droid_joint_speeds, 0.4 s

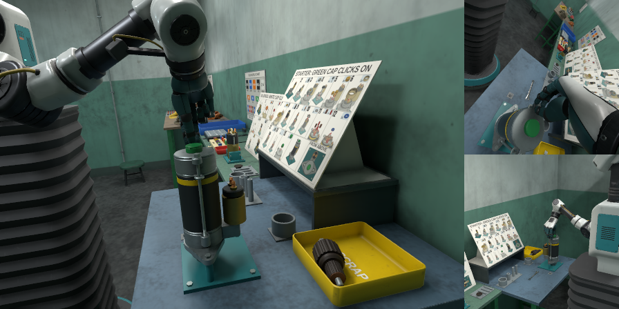R joints 41 38 76 71 -114 -79, 488 -408 252, 6 -4 -100, 8 100 -4, 1, tips 15 38 125, 24 54 126, 6 55 125, -10 40 65, -21 39 59. Torso joints 445. Base. Camera 461 -973 361, 18 95 -25, 98 -20 -7

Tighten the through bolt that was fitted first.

[-0.49, 0.30, 0.55, 0.18, 0.76, 1.00, 1.00, 0.002, 0.006, -0.002, 0.000, -0.005, -0.002, 0.001, -0.004, 0.001, 0.000, 0.000, -0.006, 0.002, 0.003, -0.005, 0.000, 0.000, 0.000, 0.000]
